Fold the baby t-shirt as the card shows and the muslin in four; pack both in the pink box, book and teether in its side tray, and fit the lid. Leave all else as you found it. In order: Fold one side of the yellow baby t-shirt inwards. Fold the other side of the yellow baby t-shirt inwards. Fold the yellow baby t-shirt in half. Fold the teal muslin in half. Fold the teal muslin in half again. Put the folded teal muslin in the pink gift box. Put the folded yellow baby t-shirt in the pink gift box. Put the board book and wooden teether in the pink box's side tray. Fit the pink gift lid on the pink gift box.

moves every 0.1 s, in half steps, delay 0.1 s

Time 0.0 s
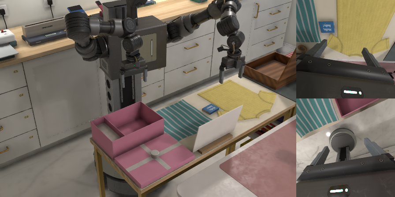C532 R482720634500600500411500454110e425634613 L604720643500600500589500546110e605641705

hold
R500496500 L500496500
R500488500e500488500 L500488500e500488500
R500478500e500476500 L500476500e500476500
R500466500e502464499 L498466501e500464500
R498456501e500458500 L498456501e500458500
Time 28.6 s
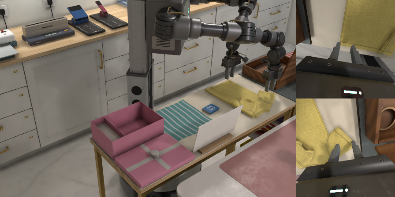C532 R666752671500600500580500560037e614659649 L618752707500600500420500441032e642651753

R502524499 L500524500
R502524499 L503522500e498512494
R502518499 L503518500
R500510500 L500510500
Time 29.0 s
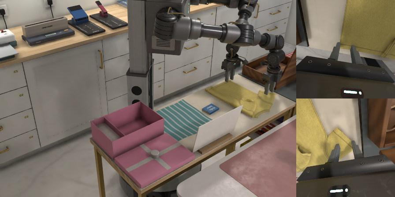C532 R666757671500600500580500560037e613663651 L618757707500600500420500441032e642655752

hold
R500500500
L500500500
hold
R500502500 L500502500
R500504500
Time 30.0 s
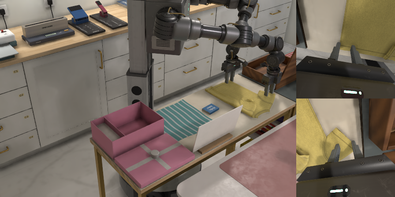C532 R666759671500600500580500560037e612665653 L618759707500600500420500441032e642656752

hold
hold
R500506500
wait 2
R499506498500500500497 L500504500500500500497
L499504498
R497506497 L497506497500500500497
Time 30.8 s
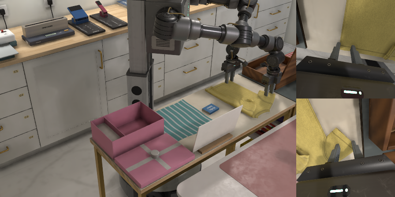C532 R666759671500600500580500560037e612665652 L618759707500600500420500441030e642656752

R495506497498500501497 L497504497
R495504497 L497504497500500500497
R495506497500500500497 L497504497
R495506497 L496504498500500500497
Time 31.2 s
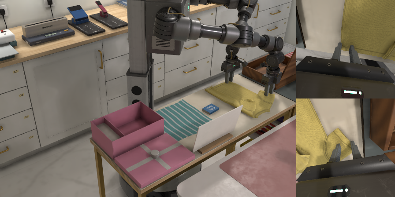C532 R666759671500600500580500560031e612664651 L618759706500600500420500441024e641656752

R493506495501500502497 L495506497
R493506495 L497506497502500499497
R495506497498500501497 L497504497
R495506497 L497504497500500500497
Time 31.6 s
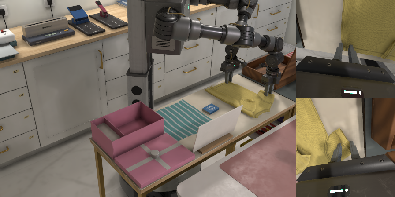C532 R665759670500600500580499559025e613664648 L617759706500600500420500441018e641656751

R495506497498500501497
R493506495 L497506497500500500497
R493506495501500502497 L495504497
L497504497500500500497
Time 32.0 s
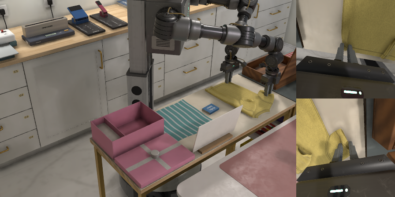C532 R665759670501600500580500559020e613663647 L616759705500600500420500440012e641656750

R497506497500500500497 L499506498
R499508498498500501500 L500506500500500500497
R499506498498500501497
L500504500
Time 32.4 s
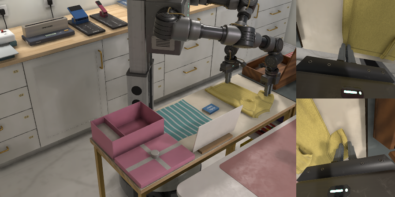C532 R664759669501600500580500559014e613663646 L616759705500600499420500440004e641657750

R499506498500500500497
L500506500
R497506500501500502497
hold
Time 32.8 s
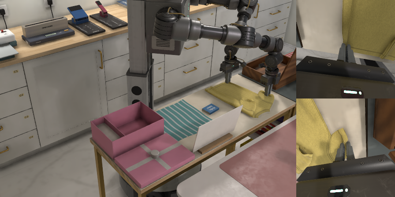C532 R664759669501600500580499559008e613663645 L616759705500600500420500440004e641657750

hold
hold
R499502498500500500500 L500504500502500499500
R496496498500500500508 L500500500503500497500
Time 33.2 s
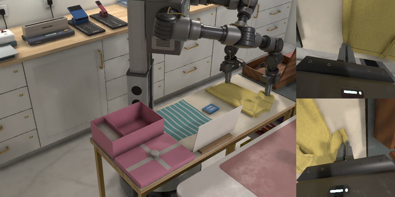C532 R664759669500600500580500559004e613663645 L616759705500600500420500440004e641657750

R493488495502500499500 L500498500502500496500
R492480494502500496500 L499494498502502493500
R491472492503500495500 L497490497503502492500
R487470490505500496500 L495488497503500492500
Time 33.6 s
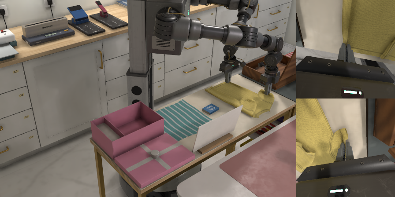C532 R663756668502600501580498559004e614660640 L616758705503600501419503441004e641656748

R481466484506500495500 L493486495503500492500
R476464481505500493500 L493484495504500489500
R471464478505500493500 L492484494505502488500
R468464475506500495500 L491484492505502488500
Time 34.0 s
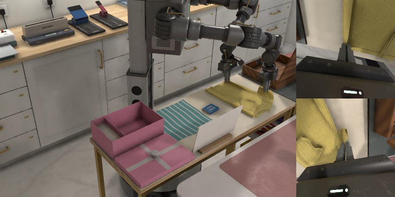C532 R659749665507600504580492559004e614655626 L615755704510599504420510441004e640654742

R464470473506500495500 L489486491504502489500
R462474472505500493500 L489488491504500489500
R460482471505500493500 L488490492504500489500e481486448
R458486470506500495500 L488492492505500488500e482480442
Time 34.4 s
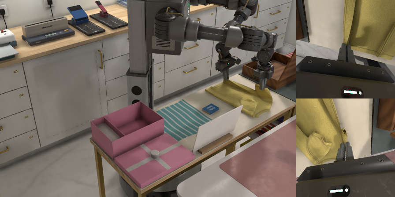C532 R652743660512599508580486559004e611651611 L613752702518598506421518442004e637651733

R459490467506500495500 L488494492505502488500e476480439
R460494469506500492500 L488496492505502488500e475484440
R461502470506500492500 L488498492505500490500e474492448
R460508471505500493500 L488498492505500490500
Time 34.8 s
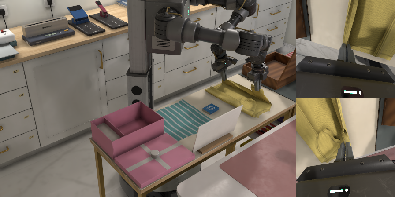C532 R643741654517598512579480558004e606650598 L610751701526596509422527444004e633648722

R464514473506500495500 L491502492505500488500
R465518475506500495500 L492506494505502488500
R469522476505500493500 L492506494504502489500
R473526478505500493500 L490508495504500489500
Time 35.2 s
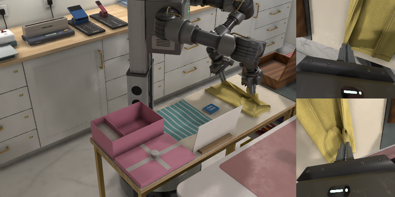C532 R636744648521597516578474557004e600653587 L608752699534593512424534445003e627649712

R479528484505500493500 L492508497504500489500
R484526487503500495500 L495508497505502490500
R488524492503500495500 L497508497503502492500e489518484
R492520494505500496500 L500508500503500495500e496530498
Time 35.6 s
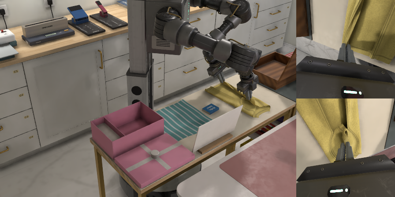C532 R632750645525595518577469557004e595658580 L607753698540591514426541447003e622651705

R493516495503500497500 Le498520501
R497512497 L501502502
hold
R500504500502500499500
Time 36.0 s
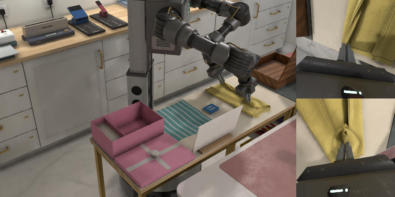C532 R631753644527594520576467556004e592661578 L607754698542590515427543447003e621655705

hold
hold
hold
R498498501
hold
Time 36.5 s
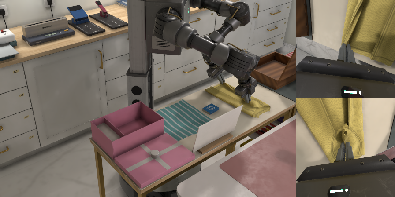C532 R631753644527594520576466556004e592662577 L607754698542590515427543447003e621655705

hold
R500500500
R500500500500500500532 L499500498499500498527
R496498498 L496500498497500500500
R490496495499500498500 L492500497495500504500
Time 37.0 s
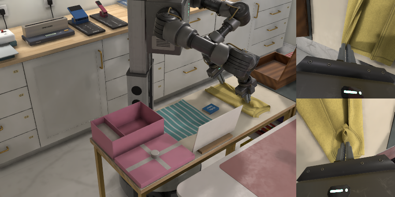C532 R631753644527594520576466556008e592662577 L607754698542590514427543446012e621655705

R487496490497500500500e498490494 L489498493492500507500
R484496487497500503500e498486494 L485498489492500509500e505484503
R481494484498500504500 L481498487492500512500e503478503
R477494483497500505500 L479498484493500514500e509478508
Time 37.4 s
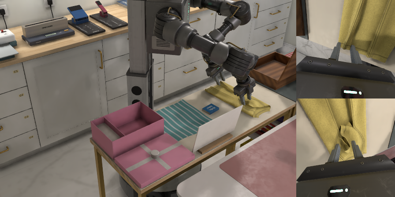C532 R628752642526595519576468556036e591660576 L604754696537592510425537445030e622654706

R477492483497500505500 L476496484493498516500e511488516
R481492487497500505500 L480496486493498516500
R485490492495502507500 L487494490492498515500
R488486495495504507500 L492492494495498515500
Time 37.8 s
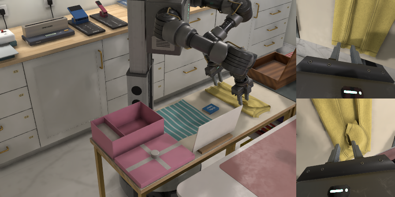C532 R624751639523596517577471556036e590658574 L600753693527596506422526443030e624651708

R490482498495504507500 L495488497495496515500
R489478499495502507500 L496482498495496515500
R487474500494502508500 L496478498496496517500
R489472502494504508500 L496472498496494517500
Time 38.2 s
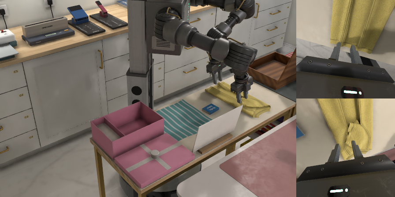C532 R621747639519597513580477556036e592654576 L599751693517598503422515440030e629649716

R489470502497504508500 L496466498496494517500
R490468503495504507500 L497464500496496514500
R490470503495504507500 L497468500496496514500
R494474505497502505500 L498470501496496511500
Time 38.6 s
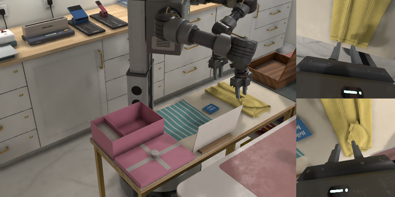C532 R619741639514599510582483554036e594649578 L598744692506600501423505437030e634644724

R497480505498502504500 L500476503498496510500
R498484504 L498484501
R498492501498500501500 L500492500
R497498500
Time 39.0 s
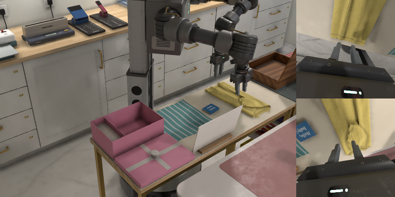C532 R619737640512599508583486553036e596645580 L598740693501600500424500435030e636641729

hold
hold
hold
B500500494
B500500481
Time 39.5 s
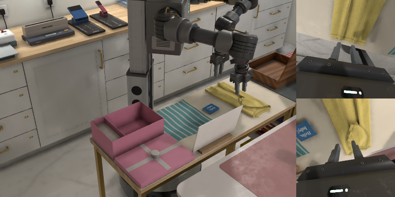C532 R618737640512599508583486553036e596645580 L598740693501600500424500435030e636641729

L499500498 B500500463
B500500448
R498500494 B500500437
R496500495500502500500 L497500497 B500500433
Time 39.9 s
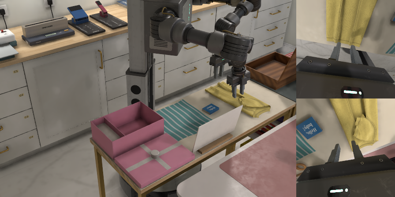C532 R612737631512599506588486545036e584645574 L597740685501600499418500443030e638641718

B500500432
B500500437
B500500445
R501500502 B500500459
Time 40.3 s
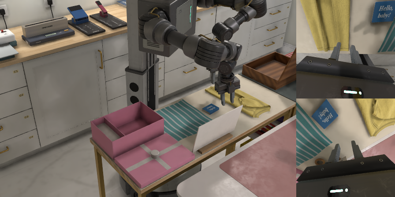C532 R595737613513599504595486526036e557645563 L591740670501600500408500460030e638641694

B500500476
R503500503
R504498505500498500500 L504500505
hold
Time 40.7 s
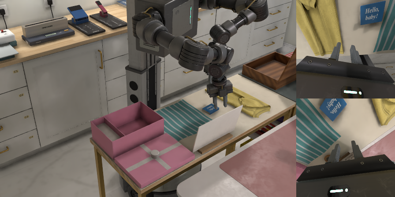C532 R587737607514599503597486518036e544645560 L587740663501600500405501468030e636641684

hold
hold
R498500504500502500506 L503500503500496500512
R496500511501506502500 L507500508500490500500
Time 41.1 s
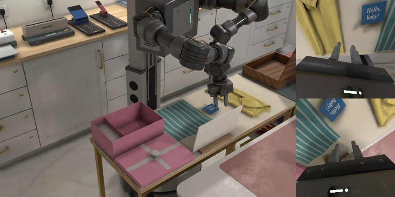C532 R587737607514599503597486519036e545645560 L588740664501600499405500468030e637641684

R494500518501508502500 L510500515500486503500
R493500522503510500500 L511500516500482503500
R492500525503512500500 L513498518500478503500
R492500528503516500500 L514498520500476503500
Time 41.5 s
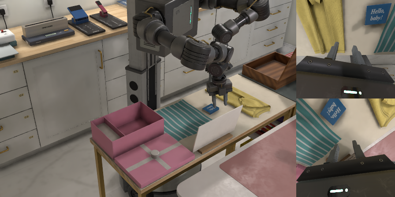C532 R586737610513599504598486514042e546645561 L590740666499600499409499459042e639641687

R492500533504518502500 L517498523500472503500
R493498541504520502500 L519500526500468503500
R492498546504520502500 L520500530500464503500
R491500548504522502500 L522500531500462503500
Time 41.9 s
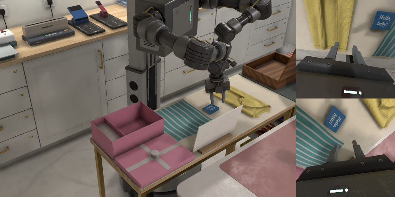C532 R585737617513599504599487502042e550646564 L593739670498600499418498442042e644642693

R492500546504522502500 L520500530501462504500
R493500548504524502500 L519500528501460504500
R495500549505524503500 L518500527501460504500
R495500552505522503500 L518500527500462503500
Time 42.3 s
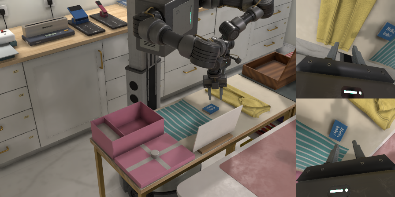C532 R584737626513599505598488486042e557647569 L597739676495600498437496423042e649643701

R496500554505522503500 L518500527498462504500e520500538
R497500552506522500500e539498540 L516500525498460504500e522496541
R499500551506524500500e538486544 L515500524500460506500
R499500554504524502500 L514500522501462504500
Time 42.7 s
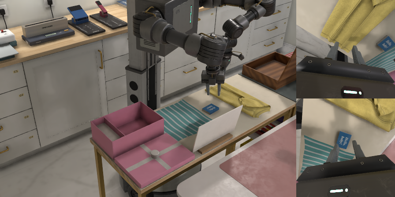C532 R583737637512599507595490470042e565648576 L601739682493600496460494408042e654643709

R500498552505522503500e542482549 L513498521500462503500
R500500552504522502500 L511500522500462503500
R500500552504524502500 L510502521501460504500
R500502555505524503500 L510504521502462506500
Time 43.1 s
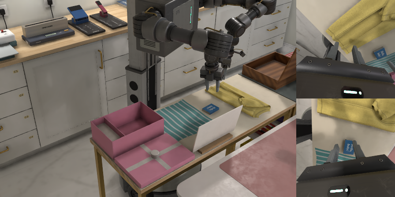C532 R583737647513599508589492454042e573645586 L604739686492600494487493401042e657643717

R502502554507522502500 L510506518502462506500
R502504554504522502500 L510510518502462506500
R504508557504524502500 L509514516502460506500
R505516559504524502500 L507516518502462506500
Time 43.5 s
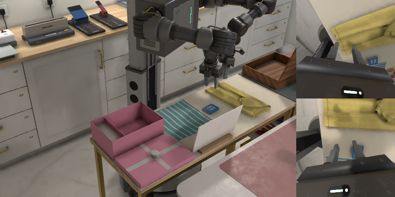C532 R583737658513599509580495440042e579647596 L606741690490599493514495401042e659645724

R508524556504522502500 L506518516503464503500
R507528552501520502500 L506518513503466503500
R511528546501518502500 L505518512503468503500
R508526543503516500500 L503516510501472504500
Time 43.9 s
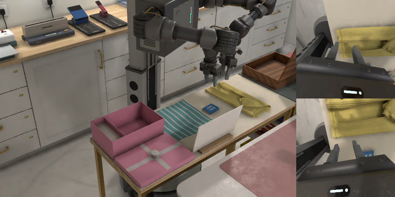C532 R585742670513599509570498428042e584652607 L607744693489599492539497408042e660649729

R508522538503514500500 L504514507501478504500e502510517
R506520532501512502500 L502512506503482503500e502504509
R505516525501510502500 L501508504501484502500
R503512519 L501506504500488500500
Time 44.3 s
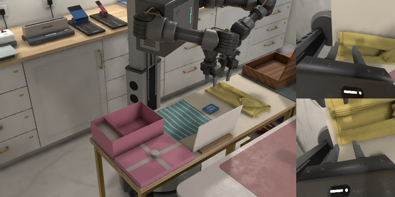C532 R587746678513599509562499421042e586657615 L608747695488599491554500416042e661652733

R502506511502504499500 L500504503500492500500
hold
hold
hold
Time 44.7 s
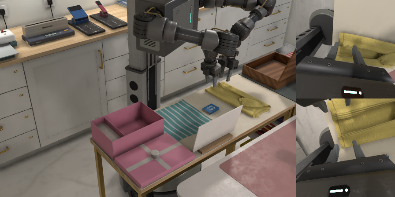C532 R588748680513599509559500419042e587659618 L608748695488599491560500420042e661652734

R500506497 L500506500
R502514499 L502514499
R502522499 L502522499
R503526497 L502524499
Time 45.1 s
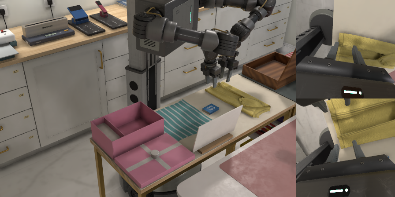C532 R588749680513599509559500420042e586660617 L608749695488599491560500420042e661654734

R503528495 L502528499
R502528496e497514500 L500526497498502501500
R502524499e498512501 L500524497
R502518499498500501500 L502518499
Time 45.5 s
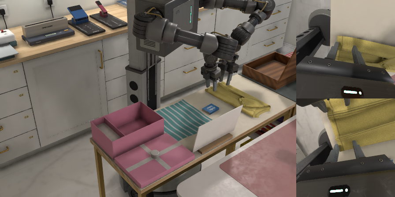C532 R588755679513599510559500419042e586664617 L608755695487599491559500419042e661658735

hold
L499502498
R500500500
hold
